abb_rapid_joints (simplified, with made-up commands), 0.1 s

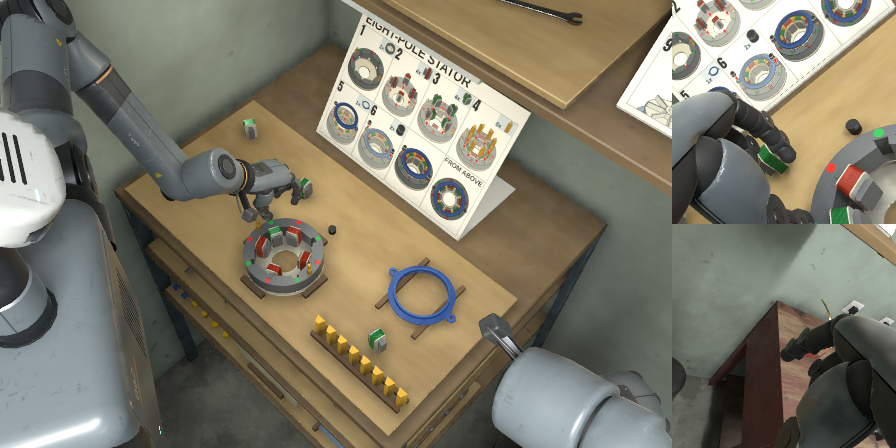R joints 62 84 -34 104 -100 82 -145, 555 -243 494, 0 0 -100, 100 0 0, 71, tips 17 -13 122, 29 105 124, 6 44 75, -13 40 67. L joints -3 99 -60 122 -16 -42 128, 386 421 98, 7 3 -100, -90 -42 -8, 26, tips 17 -17 123, 26 -75 125, 6 -44 75, -13 -40 66. Torso joints 861. Base. Camera 240 -393 1200, 17 55 -82, 95 -31 -1
T_ROB_R: MoveAbsJ [62.5,84.5,-34.1,103.9,-99.5,81.7,-145.0], v10, fine, tool0;
T_ROB_R: g_MoveTo 70.9;
T_ROB_R: Set_thumb [16.8,-13.0,121.8];
T_ROB_R: Set_index [29.0,104.9,123.5];
T_ROB_R: Set_middle [5.6,44.1,75.4];
T_ROB_R: Set_ring [-13.1,39.8,67.3];
T_ROB_L: MoveAbsJ [-2.5,98.9,-60.4,121.6,-15.8,-41.7,128.2], v10, fine, tool0;
T_ROB_L: g_MoveTo 25.9;
T_ROB_L: Set_thumb [16.9,-17.1,123.4];
T_ROB_L: Set_index [26.1,-75.1,125.0];
T_ROB_L: Set_middle [5.6,-43.9,74.6];
T_ROB_L: Set_ring [-13.1,-40.1,66.3];
Set_torso [861.5];
Set_base [0.0,0.0,0.0];

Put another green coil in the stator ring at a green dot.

T_ROB_R: MoveAbsJ [62.7,84.1,-34.3,103.8,-99.7,81.9,-144.9], v20, fine, tool0;
T_ROB_R: Set_thumb [16.8,-12.7,121.9];
T_ROB_R: Set_index [29.1,104.9,123.5];
T_ROB_R: Set_middle [5.6,44.1,75.3];
T_ROB_R: Set_ring [-13.1,39.7,67.6];
T_ROB_L: MoveAbsJ [0.8,98.9,-59.2,120.6,-1.0,-45.2,126.4], v200, fine, tool0;
T_ROB_L: g_MoveTo 30.4;
T_ROB_L: Set_thumb [17.4,-13.7,123.4];
T_ROB_L: Set_index [26.6,-78.0,124.9];
T_ROB_L: Set_middle [5.6,-43.8,74.2];
T_ROB_L: Set_ring [-13.2,-40.4,65.9];
